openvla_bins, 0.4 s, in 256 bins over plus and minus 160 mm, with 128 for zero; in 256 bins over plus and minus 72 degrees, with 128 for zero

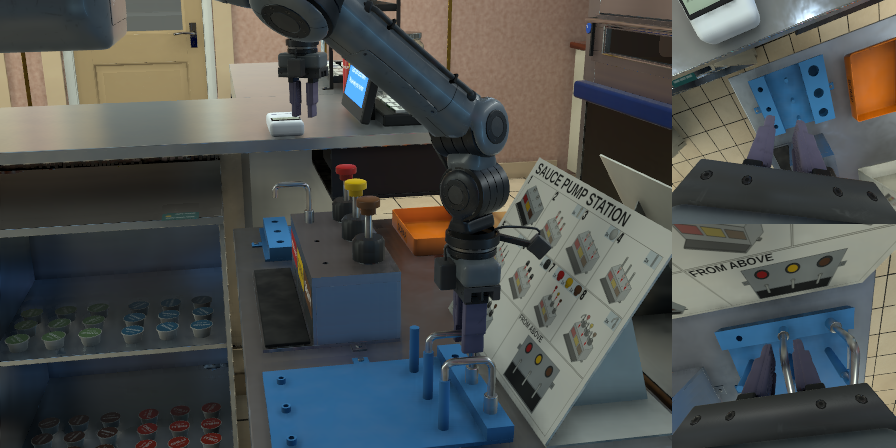R 179 154 1063, 2 95 31, 15 30 -94, 25. L -68 -243 1688, 2 95 31, 93 10 -35, 26. Base. Camera 561, -2 -95 -31

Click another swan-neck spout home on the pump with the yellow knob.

128 128 128 128 129 128 17 128 128 128 128 128 128 69 128 128 128
